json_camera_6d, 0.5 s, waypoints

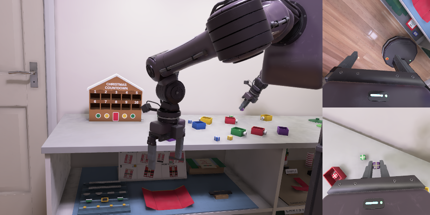R 537 0 1654, -39 73 56, 76 -9 64, 20. L 14 156 750, -6 98 20, 67 -11 73, 110. Base. Camera 372, 6 -98 -20
{"right": {"position": [0.537, 0.000, 1.654], "rotation": [-0.522, -0.676, 0.520, 0.759, -0.090, 0.645], "gripper": 0.020}, "left": {"position": [0.014, 0.156, 0.750], "rotation": [-0.739, -0.174, 0.651, 0.671, -0.107, 0.734], "gripper": 0.110}, "base": [0.000, 0.000, 0.000]}

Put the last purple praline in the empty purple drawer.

{"right": {"position": [0.401, 0.012, 1.507], "rotation": [-0.518, -0.678, 0.521, 0.758, -0.082, 0.647], "gripper": 0.017}, "left": {"position": [0.013, 0.156, 0.750], "rotation": [-0.739, -0.173, 0.651, 0.671, -0.107, 0.734], "gripper": 0.110}, "base": [0.000, 0.000, 0.000]}
